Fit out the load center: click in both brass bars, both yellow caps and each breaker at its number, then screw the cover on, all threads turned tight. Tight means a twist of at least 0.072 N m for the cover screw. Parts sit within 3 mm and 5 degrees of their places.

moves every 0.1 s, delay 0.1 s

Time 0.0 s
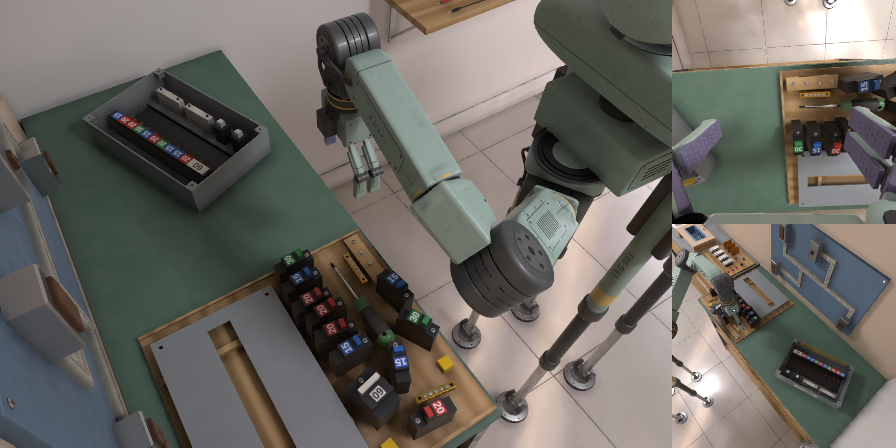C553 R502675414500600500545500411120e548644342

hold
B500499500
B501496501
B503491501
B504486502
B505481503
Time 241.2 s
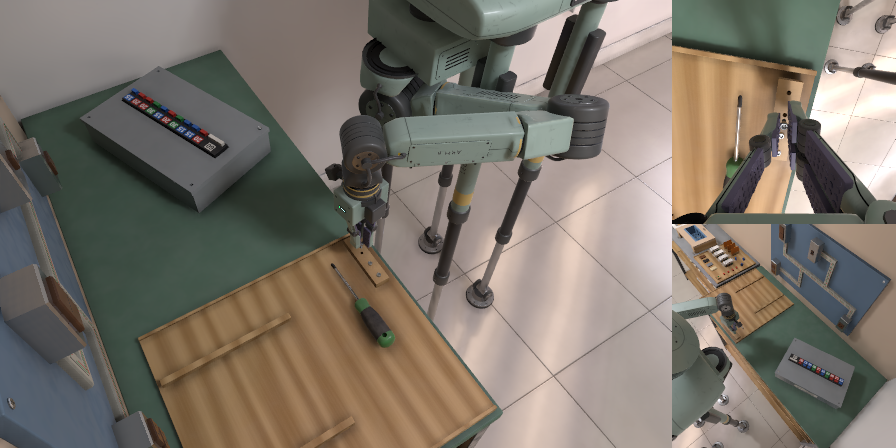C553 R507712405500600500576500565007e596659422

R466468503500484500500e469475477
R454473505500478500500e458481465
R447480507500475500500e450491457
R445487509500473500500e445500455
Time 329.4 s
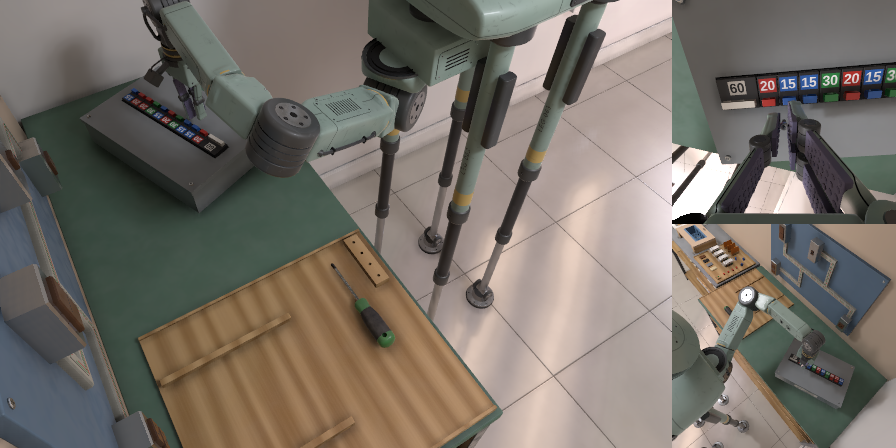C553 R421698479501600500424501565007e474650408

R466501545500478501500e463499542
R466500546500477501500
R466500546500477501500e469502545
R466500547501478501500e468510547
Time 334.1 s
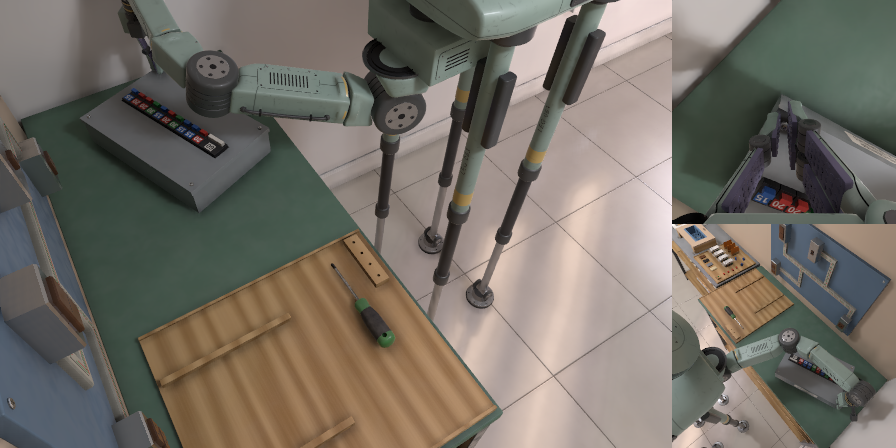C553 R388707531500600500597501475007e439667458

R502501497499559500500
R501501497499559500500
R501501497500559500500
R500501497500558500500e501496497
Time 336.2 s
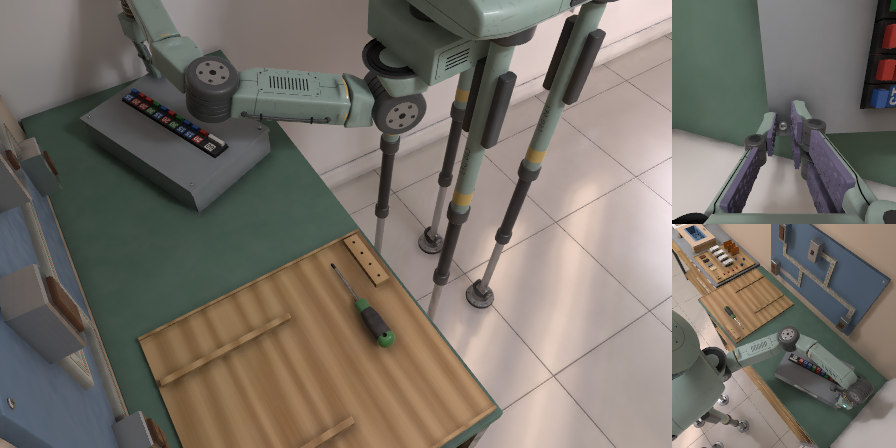C553 R389708528500600500435500424014e439667456

R501501501500479500500
R501500502500464500500
R501500502500451500500
R501500503500445500500
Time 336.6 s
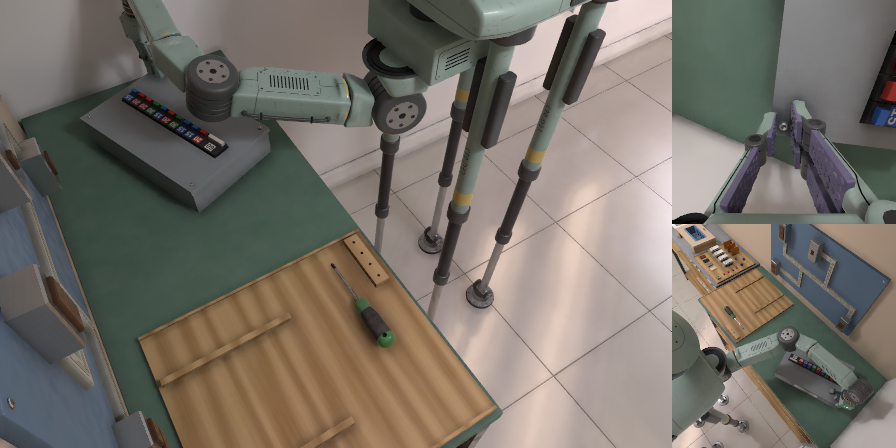C553 R389708528500600500458500409014e440666456

R500501503500442500500
R499500503500441500500
R499499503500440500500
R499500503500440500500
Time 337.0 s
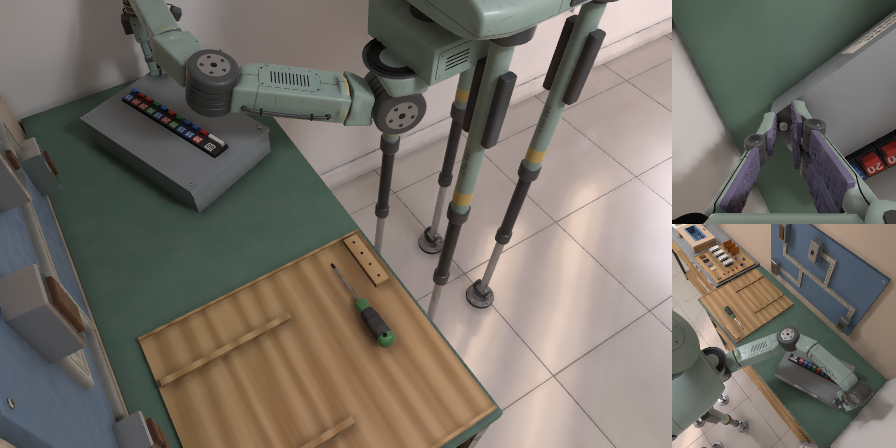C553 R389708529500600500535500406014e440664457

R498500503500441500500
R497500502500442501500
R497500501500441501500
R497500500500441500500
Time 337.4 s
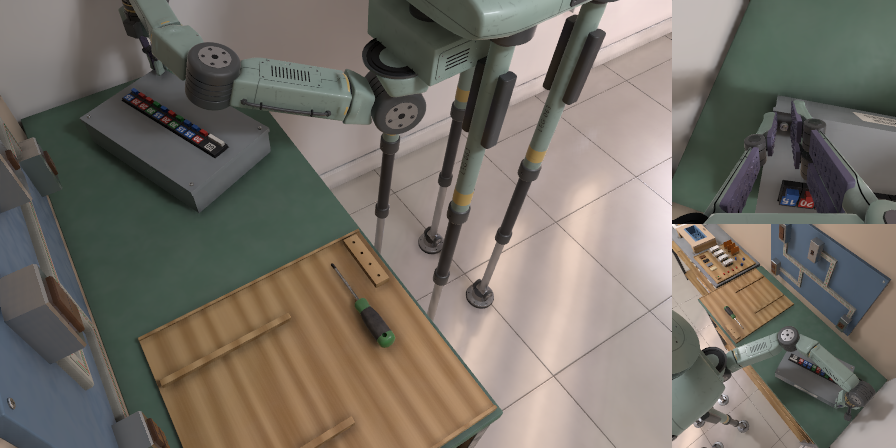C553 R388708531500600500593500464014e440661459

R496500499501441500500e503490501
R497500499500442500500
R498500498500442500500
R498500498500442500500
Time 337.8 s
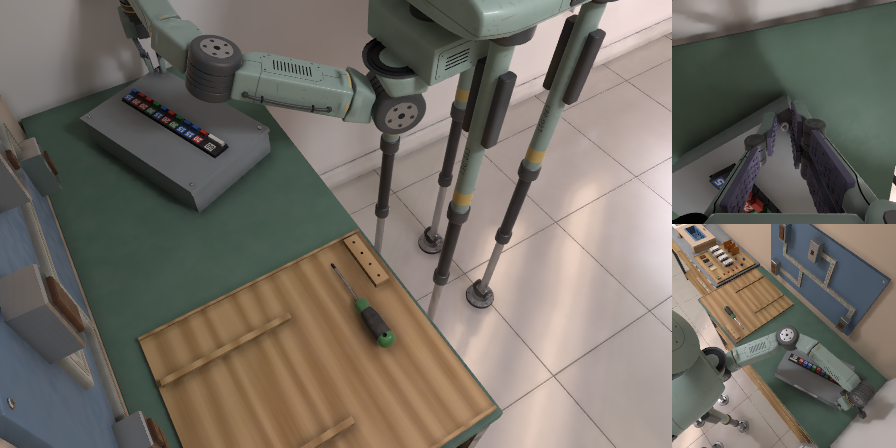C553 R387708530500600500589500545014e442658459

R498500497500441500500
R498500497500441500500
R499499497500441501500e503494498
R500500496500441500500e501500496
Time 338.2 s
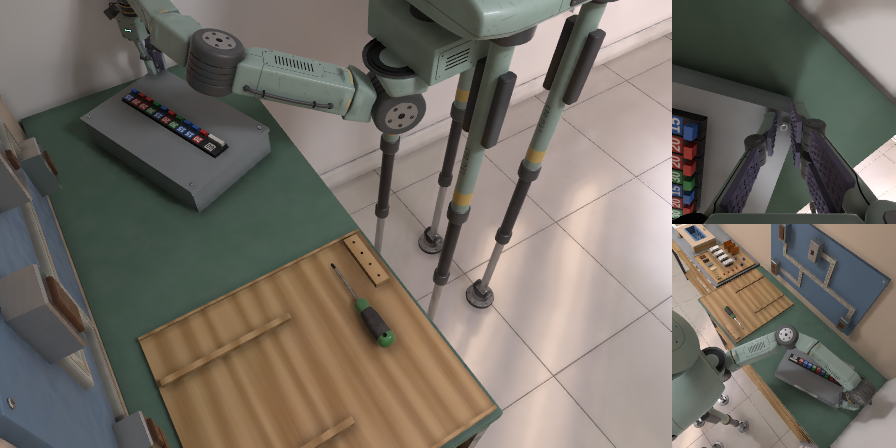C553 R386708530500600500527500596014e443654460

R501500497500441500500e501499497
R501500498500441500500e501499497
R502500498500442500500e500501496
R503500498500442500500
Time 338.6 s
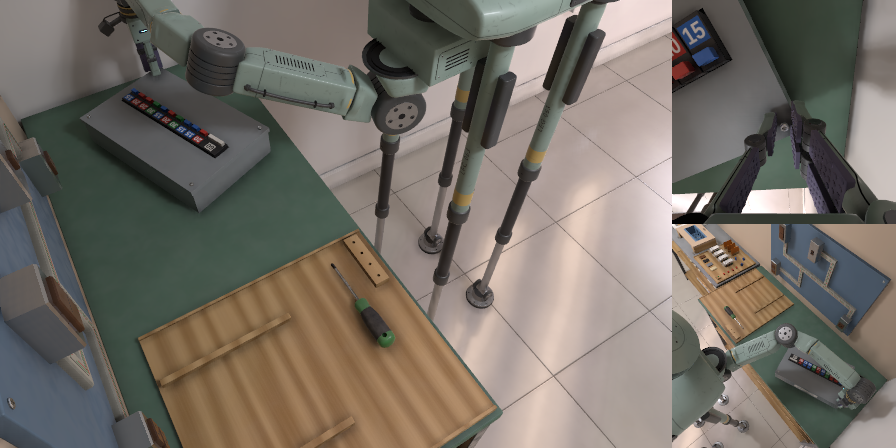C553 R386708528500600500446500584014e443654458

R503501498500441500500e500502496
R502500499500447500500e499504497
R502500499500455500500
R502500500500470500485
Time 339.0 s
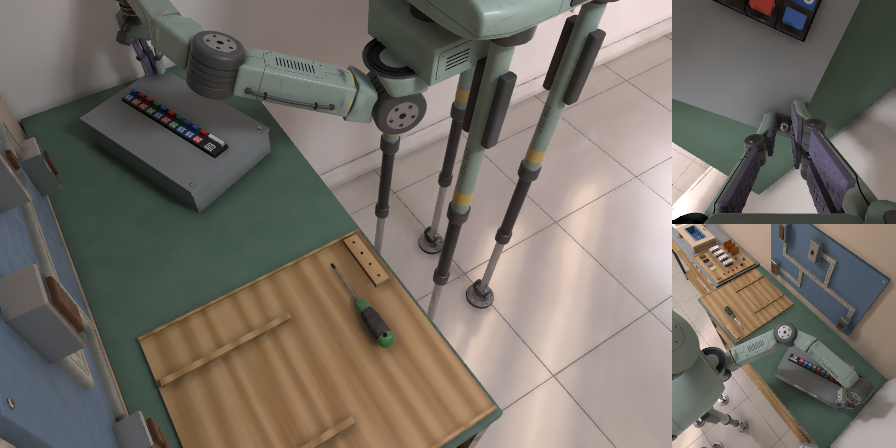C553 R387708528500600500402500519014e443655457

R501500500500485500500
hold
hold
hold
